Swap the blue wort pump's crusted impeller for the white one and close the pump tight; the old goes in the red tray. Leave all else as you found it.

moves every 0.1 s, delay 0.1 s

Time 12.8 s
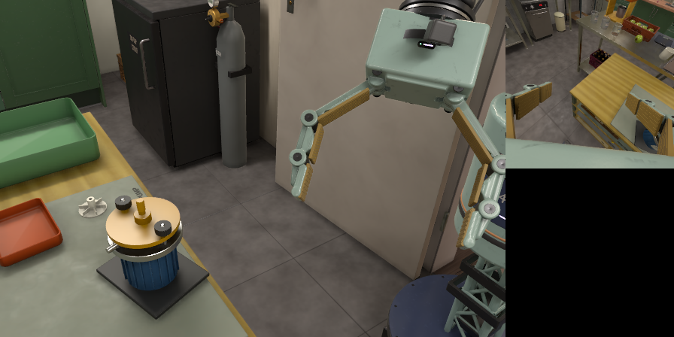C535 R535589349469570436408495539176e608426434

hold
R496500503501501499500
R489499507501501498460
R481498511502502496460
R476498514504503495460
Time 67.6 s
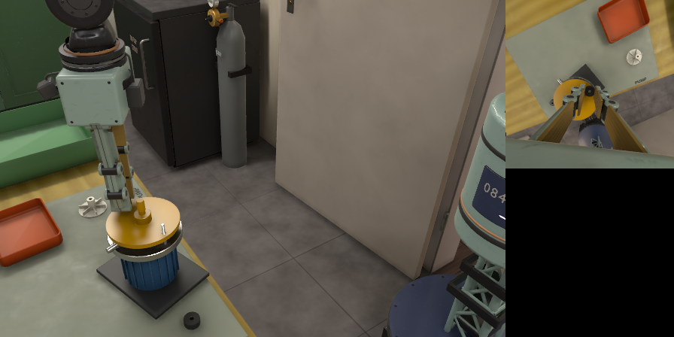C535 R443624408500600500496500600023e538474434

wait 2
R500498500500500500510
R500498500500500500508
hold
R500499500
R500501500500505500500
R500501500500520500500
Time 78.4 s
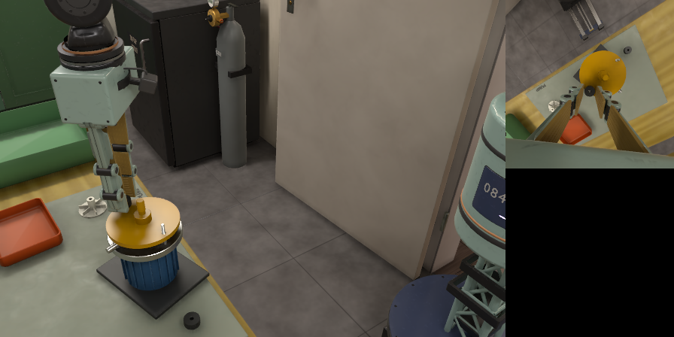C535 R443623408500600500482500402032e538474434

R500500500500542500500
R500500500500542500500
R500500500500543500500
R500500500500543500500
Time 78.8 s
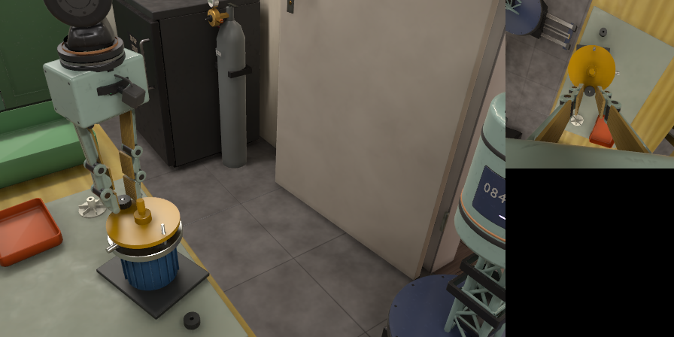C535 R443623408500600500428500431032e538474434

R500500500500542500500
R500500500500542500500
R500500500500542500500
R500500500500542500500
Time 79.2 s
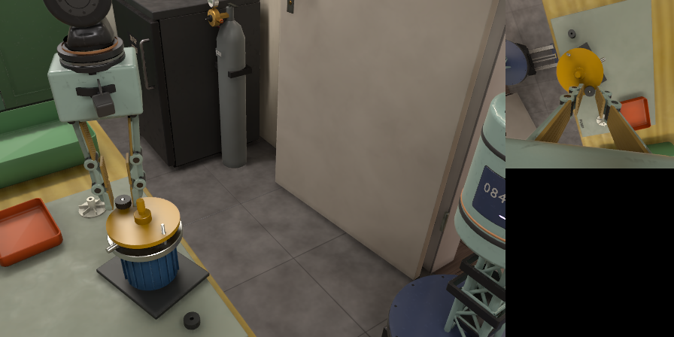C535 R443623408500600500401500485032e538474434

R500501500500533500483
hold
R500500500
R500499500500496500500
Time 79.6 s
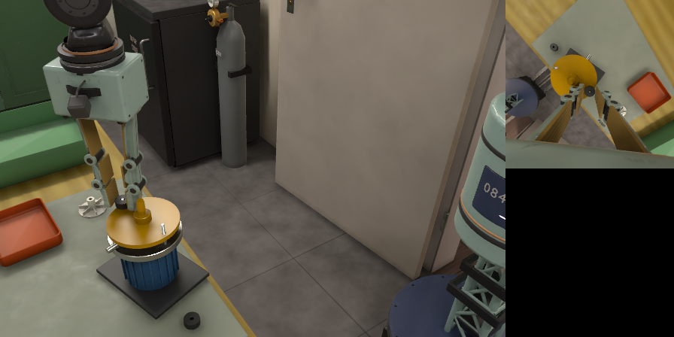C535 R443624408500600500402500522026e538474434

R500499500500486500500
R500499500500472500500
R500499500500462500500
R500499500500458500500
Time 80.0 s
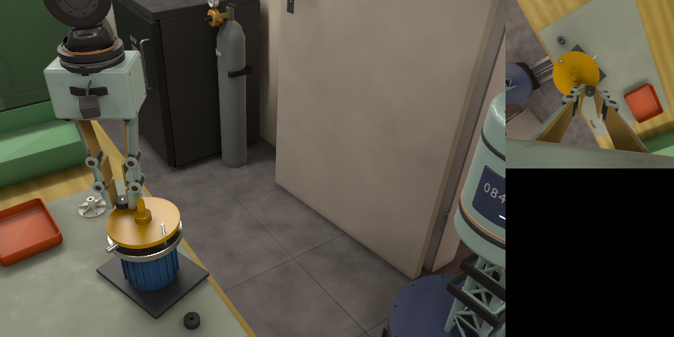C535 R443624408500600500400500495025e538474434

R500499500500458500500
R500499500500458500500
R500499500500458500500
R500499500500458500500
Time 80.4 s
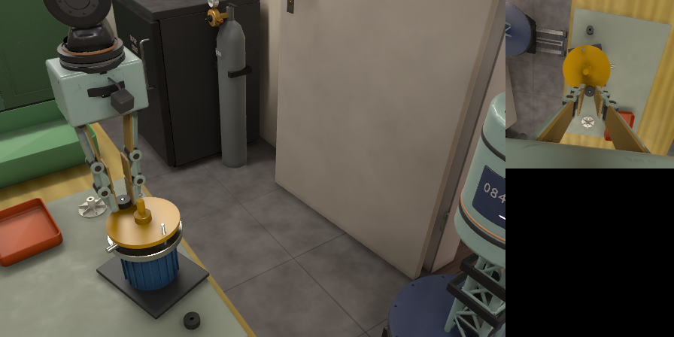C535 R443624408500600500421500439025e538474434

R500499500500458500500
R500499500500458500500
R500499500500458500500
R500499500500458500500
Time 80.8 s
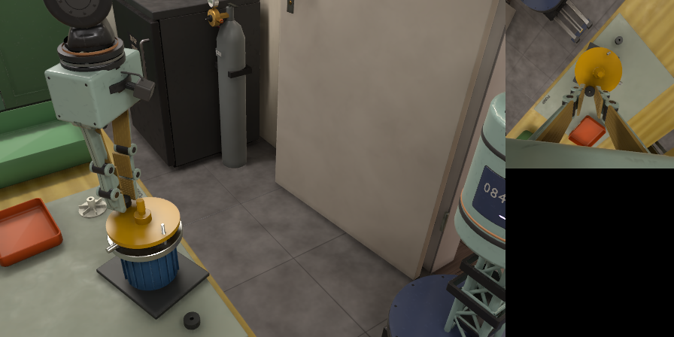C535 R443624408500600500470500404025e538474434

R500499500500458500500
R500499500500458500500
R500499500500458500500
R500499500500458500500
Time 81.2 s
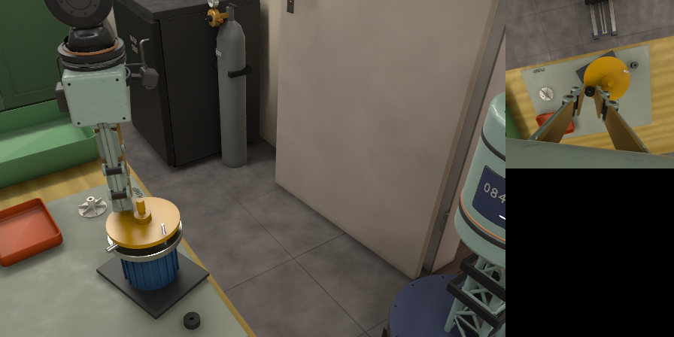C535 R443623408500600500531500405025e538474434

R500499500500458500500
R500499500500458500500
R500499500500458500500
R500499500500459500500
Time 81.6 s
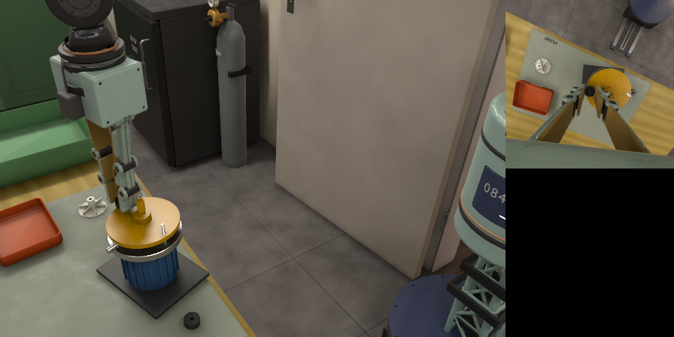C535 R443623408500600500580500440025e538474434

R500499500500458500500
R500499500500458500500
R500499500500458499500
R500499500500458500500
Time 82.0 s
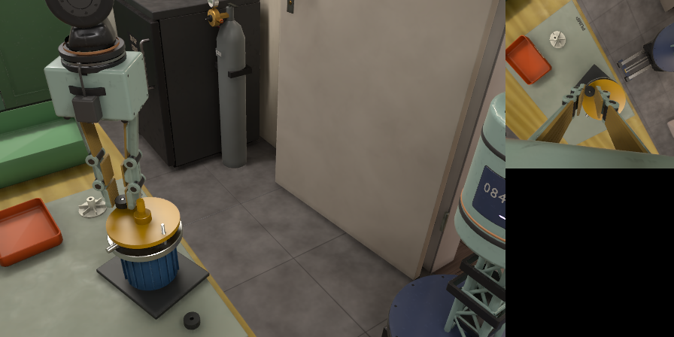C535 R443623408500600500600500496025e538473434

R500499500500458500500
R500499500500458499500
R500499500500458500500
R500499500501458500500
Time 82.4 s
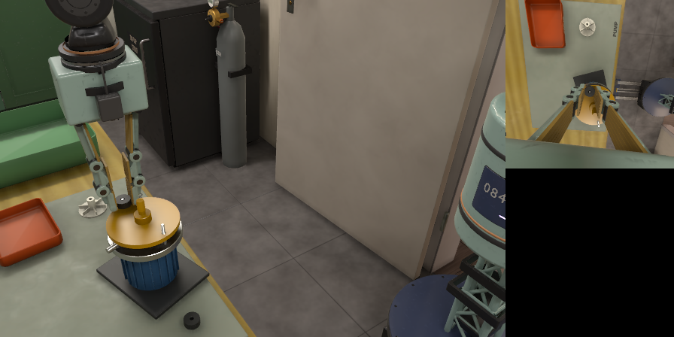C535 R443623408500600500584500554025e538473434

R500499500501458500500
R500499500501458500500
R500499500501459500500
R500499500501459500500
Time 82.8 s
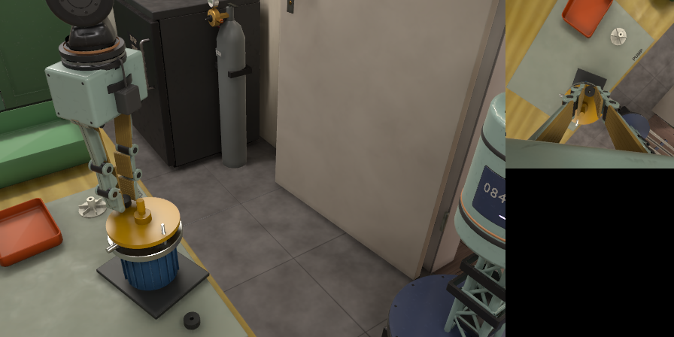C535 R443623408500600499538501592025e538473434

R500499500501462500500
R500499500501476500500
R500499500501491500500
hold
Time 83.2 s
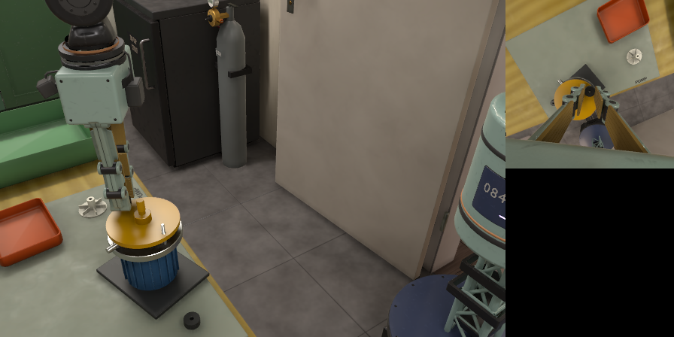C535 R443623408500600499496501600025e538473434

hold
R500499500501500500510
R500499500501500500507
hold
hold
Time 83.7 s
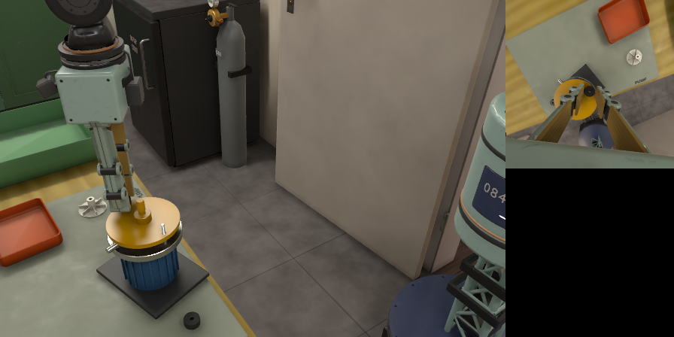C535 R443623408500600500495500600032e538473434

R500500500501504500500
R500500500500519500500
R500500500500534500500
R500500500500541500500
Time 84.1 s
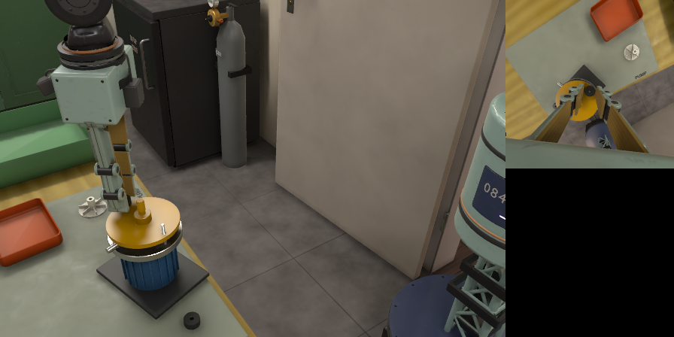C535 R443623408500600500513500599032e538473434

R500500500500543500500
R500500500500543500500
R500500500500543500500
R500500500500542500500
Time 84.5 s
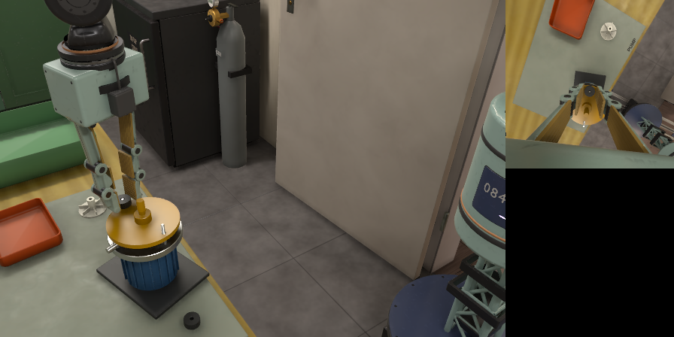C535 R443623408500600500568500573032e538473434

R500500500500542500500
R500500500500542500500
R500500500500543500500
R500500500500543500500
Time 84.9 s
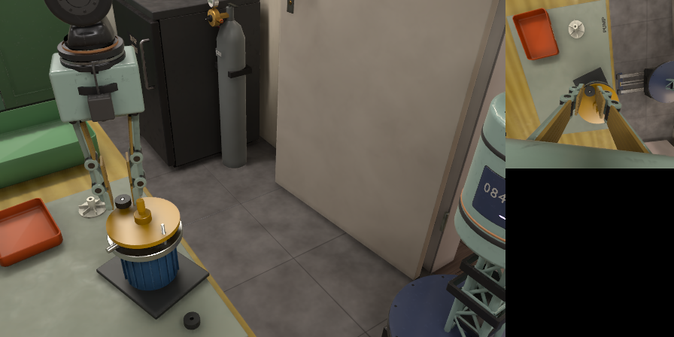C535 R443623408500600500598500521032e538474434

R500500500500543500500
R500500500500542500500
R500500500500542500500
R500500500500542500500
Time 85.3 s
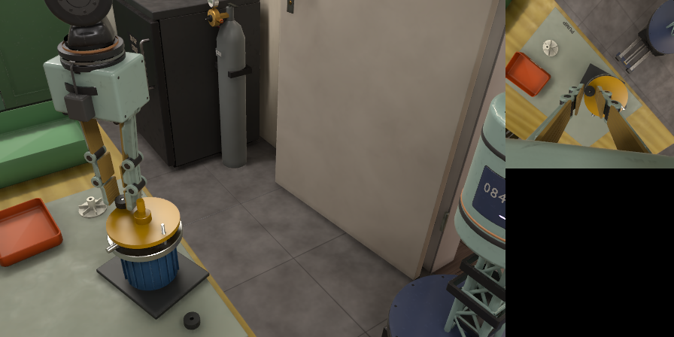C535 R443623408500600500592500460032e538473434

R500500500500543500500
R500500500500543500500
R500500500500542500500
R500500500500542500500
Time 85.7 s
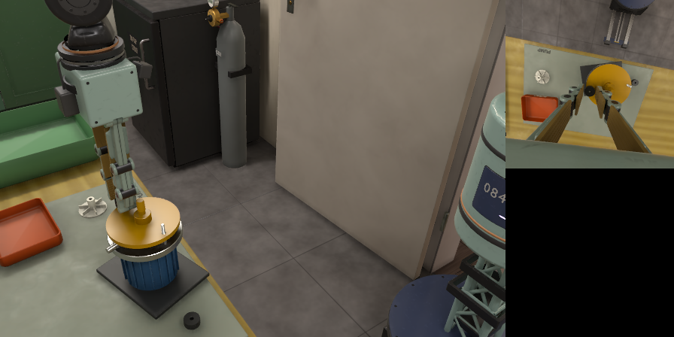C535 R443623408500600500552500414032e538473434

R500500500500543500500
R500500500500543500500
R500500500500543500500
R500500500500542500500
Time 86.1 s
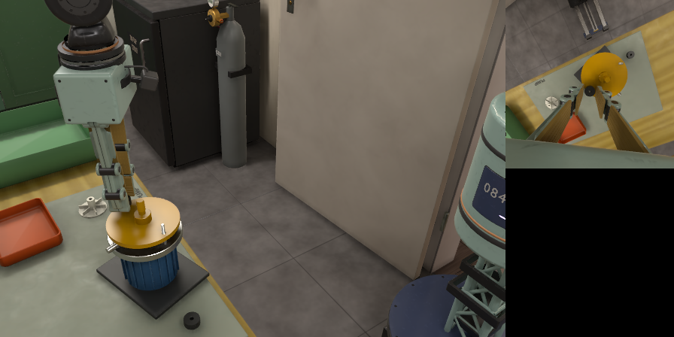C535 R443623408500600500493500400032e538473434

R500500500500542500500
R500500500500542500500
R500500500500543500500
R500500500500543500500
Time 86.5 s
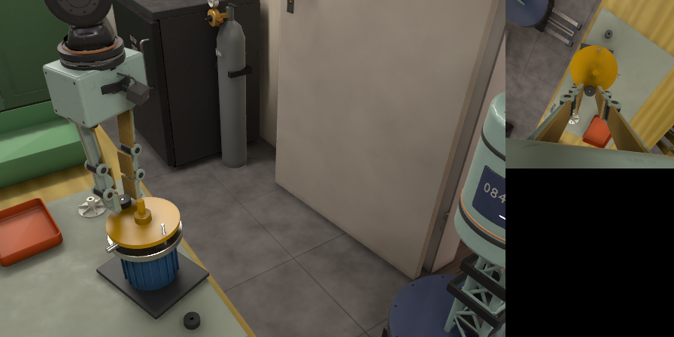C535 R443623408500600500436500423032e538474434

R500500500500542500500
R500500500500542500500
R500500500500542500500
R500500500500542500500
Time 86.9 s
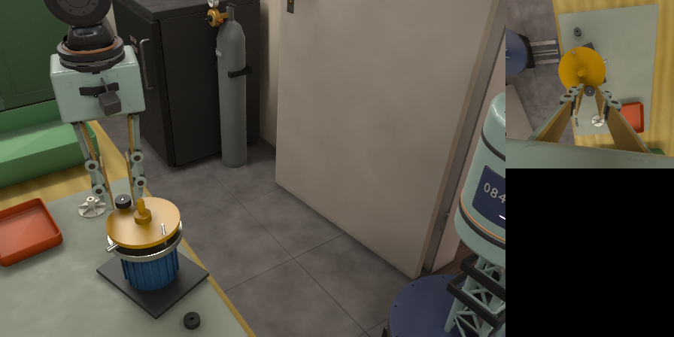C535 R443623408500600500403500474032e538474434

R500500500500542500483
R500500500500530500500
hold
R500500500500500500500
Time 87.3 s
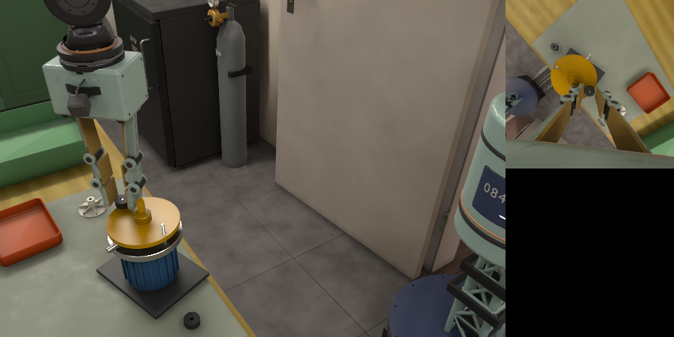C535 R443623408500600500403500523027e538474434

R500500500500496500500
R500500500500484500500
R500500500500469500500
R500500500500460500500
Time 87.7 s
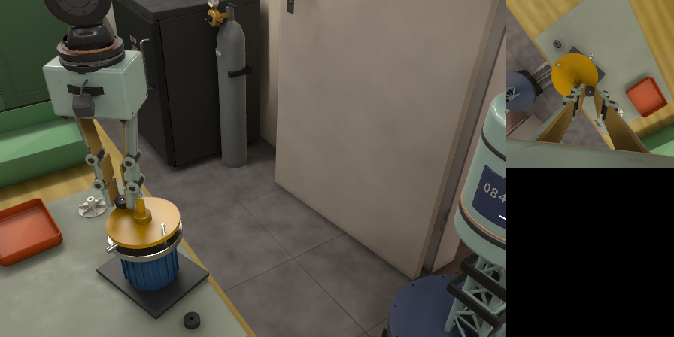C535 R443623408500600500400500507024e538474434

R500500500500458500500
R500500500500458500500
R500500500500458500500
R500500500500458500500
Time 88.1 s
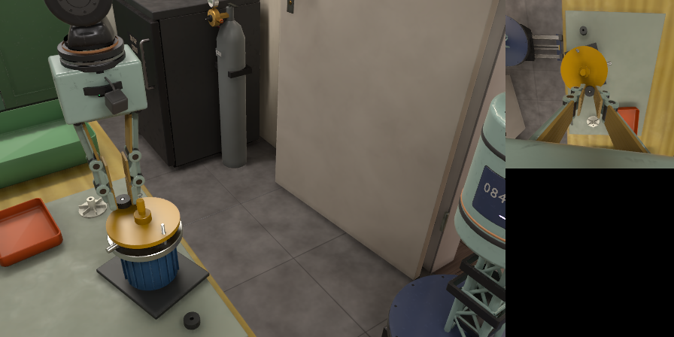C535 R443623408500600500414500449024e538474434

R500500500500458500500
R500500500500459500500
R500500500500458500500
R500500500500458500500
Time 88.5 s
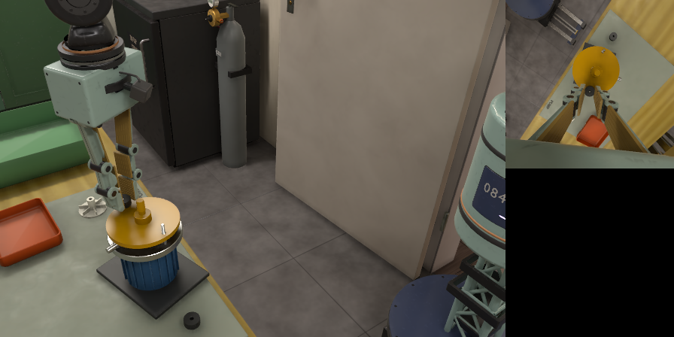C535 R443623408500600500458500409024e538473434

R500500500500458500500
R500500500500458500500
R500500500500458500500
R500500500500458500500
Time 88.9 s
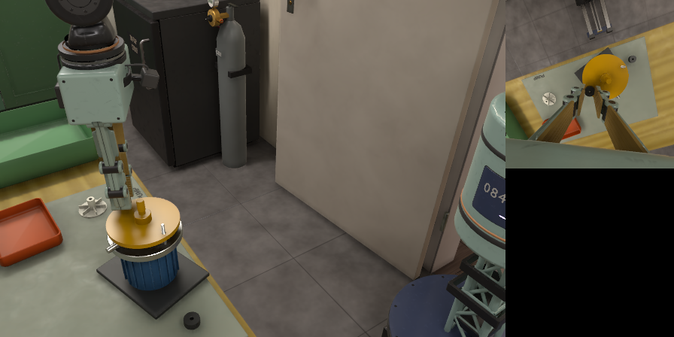C535 R443623408500600500518500402024e538473434

R500500500500458500500
R500500500500458500500
R500500500500458500500
R500500500500458500500
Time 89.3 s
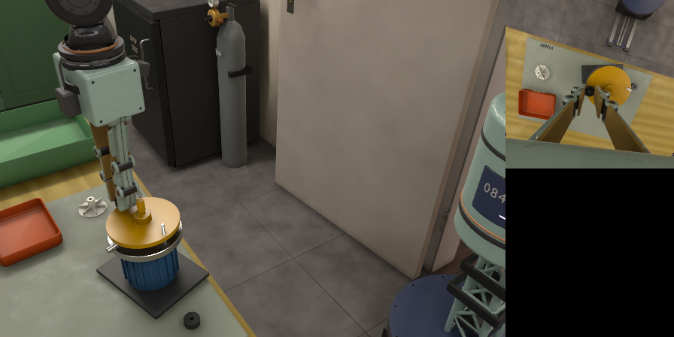C535 R443623408500600500571500430024e538473434

R500500500500458500500
R500500500500458500500
R500500500500458500500
R500500500501458500500
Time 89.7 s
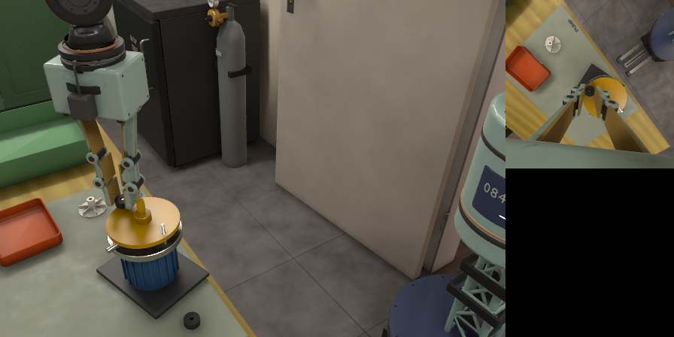C535 R443623408500600500599500483024e538473434

R500500500500458500500
R500500500500458500500
R500500500500458500500
R500500500501458500500
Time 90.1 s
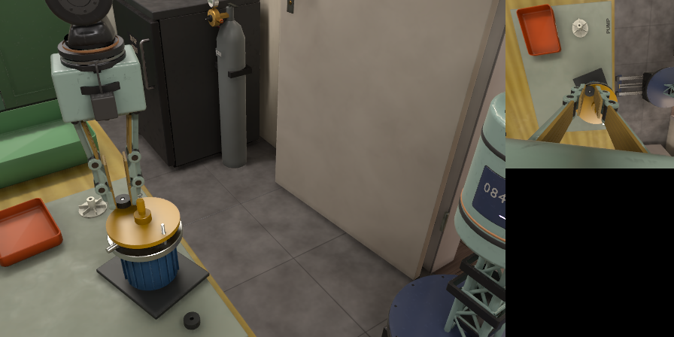C535 R443623408500600500590500543024e538473434

R500500500500459500500
R500500500500458500500
R500500500500458500500
R500500500500458500500
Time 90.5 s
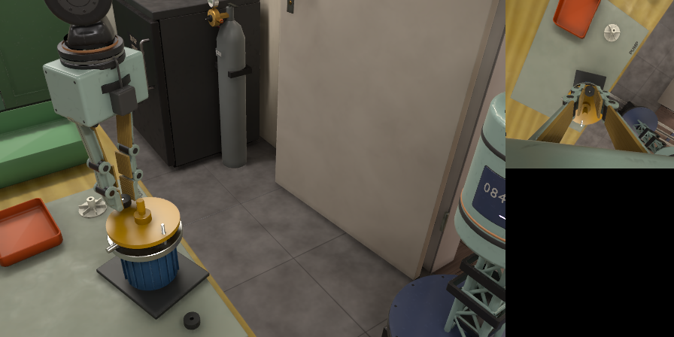C535 R443623408500600500550500587024e538473434

R500500500500458500500
R500500500500464500500
R500500500500480500500
hold
